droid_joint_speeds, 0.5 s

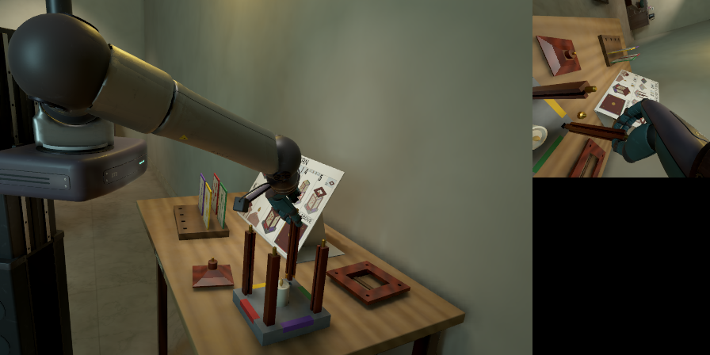R joints 57 81 70 105 -34 36 -125, 513 97 997, 52 33 -79, -53 85 0, 13, tips 15 31 124, 23 59 125, 6 59 125, -10 43 56, -22 42 51. Torso joints 833. Base. Camera 507 -671 1294, -8 96 -26, 99 10 7

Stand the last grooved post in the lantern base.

[0.01, 0.03, -0.01, 0.01, -0.01, -0.02, -0.02, 1.00, 0.000, 0.000, 0.000, 0.000, 0.000, 0.000, 0.000, 0.000, 0.000, 0.000, 0.000, 0.000, 0.000, 0.000, 0.000, 0.000, 0.000, 0.000, 0.000]
